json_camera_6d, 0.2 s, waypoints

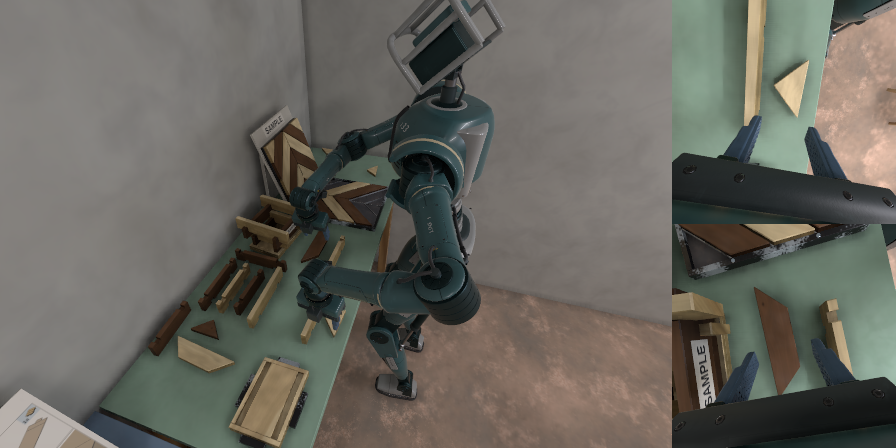R -67 35 1146, 15 53 84, 94 19 -29, 68. L -30 256 879, 7 68 73, 90 27 -34, 56. Base. Camera 837, -2 -77 -64
{"right": {"position": [-0.067, 0.035, 1.146], "rotation": [0.308, -0.829, 0.467, 0.940, 0.188, -0.286], "gripper": 0.068}, "left": {"position": [-0.030, 0.256, 0.879], "rotation": [0.429, -0.683, 0.591, 0.900, 0.272, -0.340], "gripper": 0.056}, "base": [0.000, 0.000, 0.000]}

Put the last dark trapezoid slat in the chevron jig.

{"right": {"position": [-0.066, 0.038, 1.153], "rotation": [0.308, -0.829, 0.468, 0.940, 0.188, -0.286], "gripper": 0.068}, "left": {"position": [-0.030, 0.256, 0.879], "rotation": [0.429, -0.683, 0.591, 0.900, 0.272, -0.340], "gripper": 0.056}, "base": [0.000, 0.000, 0.000]}
